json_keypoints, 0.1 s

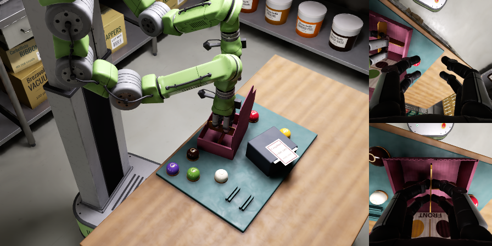R 447 8 931, 4 0 -100, -4 100 -1, 0, tips 18 -4 145, 18 7 145, -18 6 146, -18 -6 145. L 414 171 1033, 13 5 -99, -36 93 0, 42, tips 18 29 147, 18 -29 147, -18 -29 147, -18 29 147. Base. Camera 720 -908 1972, -28 62 -73, 91 41 0
{"right": {"points": [442.1, 8.3, 1050.6, 447.1, -2.2, 930.8, 446.3, 17.7, 930.7], "thumb": [18.5, -4.4, 145.3], "index": [18.4, 7.2, 145.3], "middle": [-18.4, 5.5, 145.7], "ring": [-18.4, -6.0, 145.2]}, "left": {"points": [398.3, 164.2, 1151.6, 402.4, 199.5, 1032.9, 425.0, 141.7, 1032.7], "thumb": [18.4, 29.2, 146.9], "index": [18.4, -28.8, 146.7], "middle": [-18.4, -28.8, 146.7], "ring": [-18.4, 28.8, 146.7]}, "base": [0.0, 0.0, 0.000]}

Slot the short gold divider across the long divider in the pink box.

{"right": {"points": [442.0, 8.2, 1040.2, 447.2, -2.2, 920.3, 446.4, 17.8, 920.2], "thumb": [18.4, 23.7, 125.9], "index": [18.4, -32.4, 114.8], "middle": [-18.4, -35.0, 114.1], "ring": [-18.4, 33.1, 113.9]}, "left": {"points": [398.6, 164.0, 1151.7, 402.6, 199.5, 1032.9, 425.2, 141.6, 1032.7], "thumb": [18.4, 29.0, 146.8], "index": [18.4, -29.2, 146.8], "middle": [-18.4, -29.2, 146.8], "ring": [-18.4, 29.2, 146.8]}}
